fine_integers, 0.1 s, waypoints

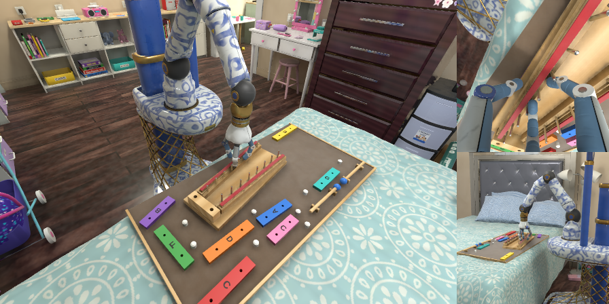R 465 -21 67, -1 -5 -100, 98 18 -2, 43, tips 0 -28 147, 29 17 146, -24 14 146. Base. Camera 900 -440 597, -58 51 -64, 65 76 1
46523,-2119,6738,19884,23945,-689,4338,0,-2773,14681,2881,1682,14635,-2435,1378,14644,0,0,0

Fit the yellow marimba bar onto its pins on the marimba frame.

46618,-2162,7215,19881,23948,-689,4371,0,-2769,14685,2850,1632,14626,-2447,1384,14629,28,-34,-4
